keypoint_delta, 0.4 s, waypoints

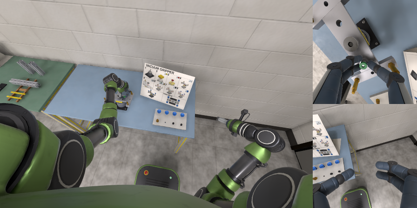R 397 637 276, 23 80 56, 93 -1 -37, 44, tips 0 -31 129, 12 30 131, -12 30 131. L -256 840 581, -8 99 -7, 75 10 65, 11, tips 0 14 145, 12 -14 146, -12 -14 147. Base. Camera 969, 0 85 52, 100 0 0

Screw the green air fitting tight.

R501500499502500499495500504t500500500i500500500m500500500 L502500486493498495503501551t500489496i500506498m500509497 B500500500
